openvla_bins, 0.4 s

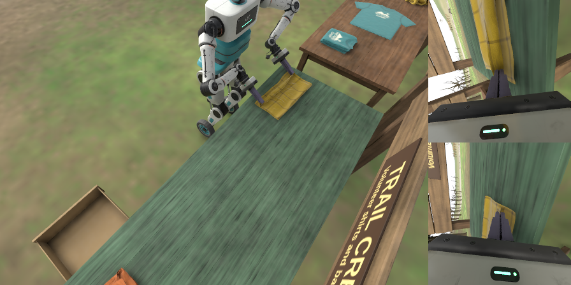R 312 -269 1487, 64 76 15, -39 15 91, 2. L 559 -505 1630, 63 76 15, -39 15 91, 2. Base. Camera 1965, 2 -51 -86

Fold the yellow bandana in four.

128 128 127 128 128 128 26 128 128 128 128 128 128 25 128 128 128
